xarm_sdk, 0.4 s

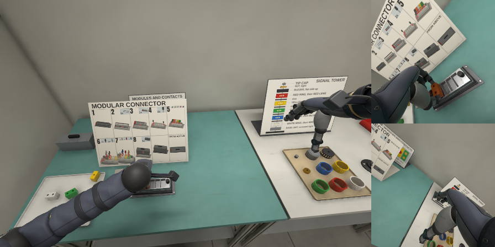R 408 -365 337, 0 0 -100, 100 0 0, 96, tips 15 -12 123, 21 106 124, 4 106 125, -13 107 122, -28 104 102. L 449 114 72, -4 17 -99, -100 1 4, 18, tips 14 -24 124, 15 -69 125, 6 -45 63, -10 -42 56, -22 -41 51. Base. Head -6 43. Camera 133 -9 655, 73 -7 -68, -10 -99 0
right.set_servo_cartesian([408.1, -364.8, 336.7, 180.0, -0.1, 90.0])
right.set_gripper_position(850)
right.move_thumb(14.9, -12.0, 123.1)
right.move_index(21.1, 105.6, 124.2)
right.move_middle(3.9, 106.2, 125.3)
right.move_ring(-12.5, 106.7, 121.6)
right.move_little(-28.2, 104.4, 102.2)
left.set_servo_cartesian([449.0, 114.0, 72.2, 177.7, 9.5, -91.2])
left.set_gripper_position(156)
left.move_thumb(14.0, -24.3, 124.1)
left.move_index(14.6, -69.1, 125.1)
left.move_middle(6.3, -44.8, 62.9)
left.move_ring(-10.0, -42.2, 56.0)
left.move_little(-21.7, -41.3, 50.8)
base.move(0.0, 0.0, 0.0)
head.move(-5.8, 42.9)

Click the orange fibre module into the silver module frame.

right.set_servo_cartesian([408.0, -364.5, 336.7, 179.9, 0.0, 90.0])
left.set_servo_cartesian([446.6, 113.8, 70.9, 180.4, 5.9, -91.2])
left.set_gripper_position(19)
left.move_thumb(17.0, -46.8, 117.3)
left.move_index(18.3, -45.9, 118.0)
left.move_middle(6.3, -44.8, 62.8)
left.move_ring(-10.1, -42.4, 55.7)
left.move_little(-21.2, -40.9, 51.6)
